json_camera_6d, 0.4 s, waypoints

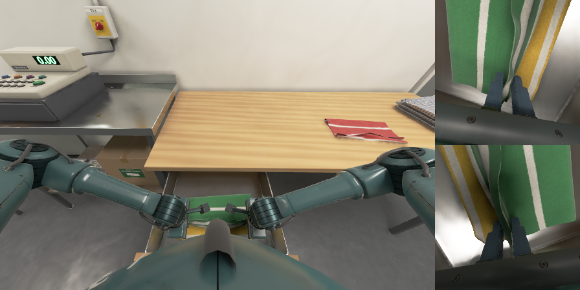R 114 281 552, -4 55 84, 2 -84 55, 14. L -114 280 548, 4 57 82, -1 82 -57, 14. Base. Head 0 43. Camera 1282, 0 -73 -68
{"right": {"position": [0.114, 0.281, 0.552], "rotation": [-0.999, -0.036, -0.026, 0.016, -0.837, 0.547], "gripper": 0.014}, "left": {"position": [-0.114, 0.280, 0.548], "rotation": [0.999, -0.018, -0.035, -0.005, 0.824, -0.566], "gripper": 0.014}, "base": [0.000, 0.000, 0.000], "head": [0.001, 0.752]}

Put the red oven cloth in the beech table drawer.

{"right": {"position": [0.113, 0.301, 0.525], "rotation": [-0.999, -0.043, -0.020, 0.009, -0.580, 0.815], "gripper": 0.022}, "left": {"position": [-0.114, 0.298, 0.520], "rotation": [1.000, -0.022, -0.021, -0.005, 0.561, -0.828], "gripper": 0.022}, "base": [0.000, 0.000, 0.000], "head": [0.002, 0.752]}
